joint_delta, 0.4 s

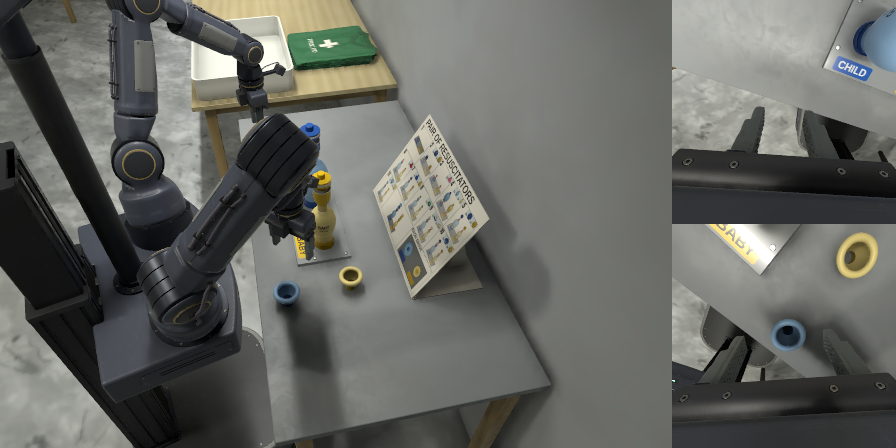R joints -8 35 25 125 -48 45 38, 325 -61 884, 0 0 -100, 55 -84 0, 84. L joints 0 18 -25 105 -14 51 -16, 402 379 942, 0 0 -100, 0 -100 0, 42. Torso joints 508. Base. Camera 94 -796 1749, 30 63 -72, 90 -44 -1

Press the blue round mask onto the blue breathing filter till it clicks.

R467580378586300350608500 B500500500
